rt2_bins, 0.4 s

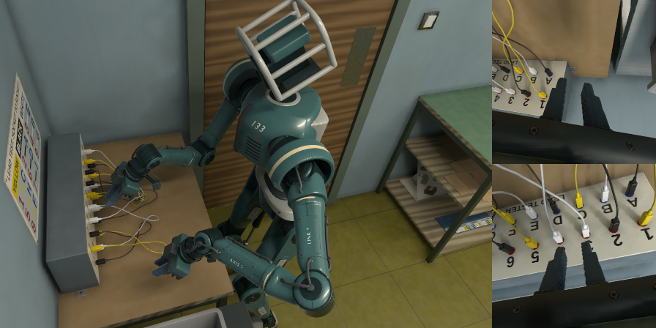R 559 -31 192, 66 0 -75, 0 100 0, 22. L 452 233 161, 63 -24 -74, 35 94 -1, 22. Base. Camera 482 843 1176, -28 -65 -70, -94 32 8

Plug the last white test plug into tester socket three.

0 85 73 140 127 129 128 204 128 128 128 128 128 128 204 128 128 128
